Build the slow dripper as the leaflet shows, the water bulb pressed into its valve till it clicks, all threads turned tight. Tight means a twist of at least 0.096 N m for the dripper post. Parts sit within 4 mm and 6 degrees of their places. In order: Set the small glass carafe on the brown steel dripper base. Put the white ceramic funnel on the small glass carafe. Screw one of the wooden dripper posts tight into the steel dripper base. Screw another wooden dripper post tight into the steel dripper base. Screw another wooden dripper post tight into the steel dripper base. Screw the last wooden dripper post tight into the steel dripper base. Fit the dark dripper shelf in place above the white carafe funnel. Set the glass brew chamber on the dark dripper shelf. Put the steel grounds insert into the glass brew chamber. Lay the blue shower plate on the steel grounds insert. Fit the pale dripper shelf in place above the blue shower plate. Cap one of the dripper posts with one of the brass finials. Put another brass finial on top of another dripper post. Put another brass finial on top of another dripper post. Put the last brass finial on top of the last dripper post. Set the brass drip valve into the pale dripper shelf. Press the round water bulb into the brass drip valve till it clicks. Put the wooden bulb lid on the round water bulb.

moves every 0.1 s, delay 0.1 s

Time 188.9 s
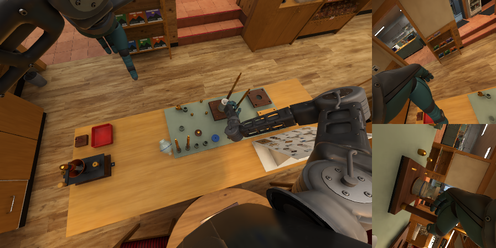C567 R579668349573533560437500577031t515524624i524570625m506569625r490540565e622586299 L462559320500600500551500414096t515512623i521394624m504394625r487393622e412539236 E469567

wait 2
R495491493
R489481487
R481473485497496500500
R474469487492492500500
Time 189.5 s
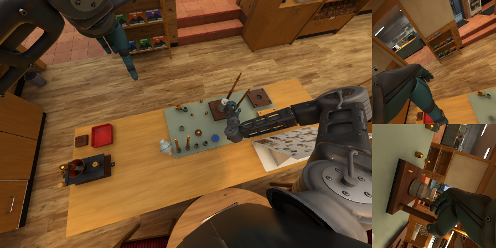C567 R577664346573533560437500577031t515524624i524570625m506569625r490540566e623585299 L462559320500600500551500414096t515512623i521394624m504394625r487393622e412539236 E469567

R467466491487487500500
R463465495484484500500
R461465497482482501500
R460465498482481501500
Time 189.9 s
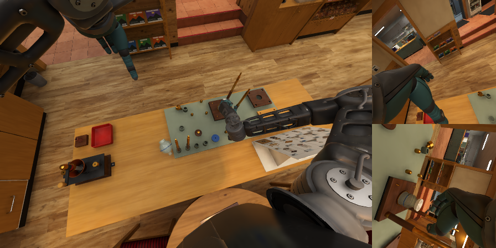C567 R563651342562544565424512564031t515524624i524570625m506569625r490540566e629578295 L462559320500600500551500414096t515512623i521394624m504394625r487393622e412539236 E469567

R460465497482481501500
R460466496481481501500
R460468493481481502500
R461471489481481502500
